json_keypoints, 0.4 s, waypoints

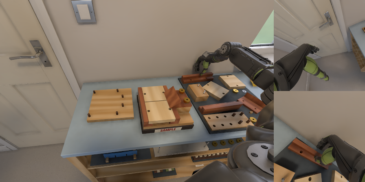R 496 -674 73, 4 -2 -100, 96 -28 4, 30, tips 15 24 124, 24 69 125, 6 69 125, -10 40 66, -21 39 60. L 480 327 318, 0 0 -100, -100 0 0, 96, tips 15 12 123, 21 -106 124, 4 -106 125, -13 -107 122, -28 -104 102. Base. Camera 95 -38 513, 65 -33 -69, -45 -89 0
{"right": {"points": [491.6, -672.6, 193.1, 472.0, -667.5, 72.2, 519.7, -681.3, 74.1], "thumb": [15.0, 24.4, 124.3], "index": [23.8, 69.1, 125.2], "middle": [6.5, 69.1, 125.0], "ring": [-9.7, 40.3, 66.2], "little": [-21.4, 39.3, 59.9]}, "left": {"points": [480.1, 326.3, 438.1, 422.0, 326.5, 318.2, 538.0, 326.6, 318.1], "thumb": [15.1, 12.0, 123.1], "index": [21.1, -105.7, 124.2], "middle": [4.0, -106.2, 125.3], "ring": [-12.5, -106.9, 121.5], "little": [-28.1, -104.4, 102.2]}, "base": [0.0, 0.0, 0.000]}

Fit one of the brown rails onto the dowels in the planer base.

{"right": {"points": [492.6, -673.7, 165.6, 473.1, -668.6, 44.8, 520.8, -682.3, 46.7], "thumb": [15.4, 24.8, 124.3], "index": [23.8, 69.3, 125.3], "middle": [6.5, 69.3, 125.0], "ring": [-9.3, 39.9, 65.8], "little": [-21.2, 39.3, 59.9]}, "left": {"points": [480.1, 326.5, 438.2, 422.0, 326.6, 318.2, 538.0, 326.6, 318.1]}, "base": [-0.1, 0.0, 0.000]}
